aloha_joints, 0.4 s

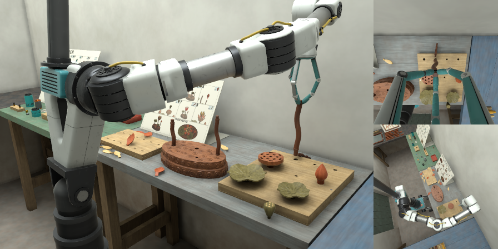R joints 112 37 -90 49 -87 104 -52, 711 -307 249, 0 0 -100, -43 -90 0, 9, tips 0 -11 198, 9 5 199, -10 6 199. Torso joints 250. Base. Camera -327 -885 543, 63 71 -31, 74 -67 -4
[1.952, 0.646, -1.576, 0.853, -1.523, 1.808, -0.913, 0.05, 0.000, -0.011, 0.198, 0.009, 0.005, 0.199, -0.010, 0.006, 0.199, 0.250, 0.000, 0.000, 0.000]

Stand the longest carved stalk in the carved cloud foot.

[1.959, 0.665, -1.566, 0.945, -1.509, 1.819, -0.841, 0.00, 0.000, 0.003, 0.193, -0.010, -0.007, 0.190, 0.010, -0.004, 0.190, 0.250, 0.000, 0.000, 0.000]
